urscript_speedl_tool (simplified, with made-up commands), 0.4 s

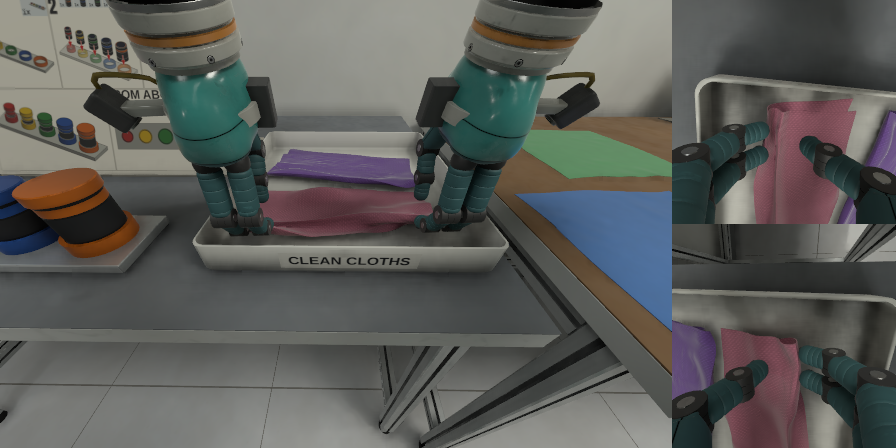R 109 155 221, -3 97 25, 6 25 -97, 25, tips 0 -22 145, 12 20 147, -12 20 146. L -90 154 214, -1 97 25, -5 -25 97, 25, tips 0 22 145, 12 -20 146, -12 -21 146. Base. Head 0 40. Camera 196, 0 64 77, 100 0 0

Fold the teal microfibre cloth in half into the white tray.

right: speedl(in_tool([0.000, 0.003, -0.003, -0.07, 0.00, 0.01]), a=5)
right: rq_move(204)
right: set_thumb([0.000, 0.000, 0.000])
right: set_index([0.000, 0.000, 0.000])
right: set_middle([0.000, 0.000, 0.000])
left: speedl(in_tool([0.001, -0.002, -0.003, 0.08, 0.00, 0.00]), a=5)
left: rq_move(203)
left: set_thumb([0.000, 0.000, 0.000])
left: set_index([0.000, 0.000, 0.000])
left: set_middle([0.000, 0.000, 0.000])
set_base([0.000, 0.000, 0.000])
set_head([0.00, 0.00])
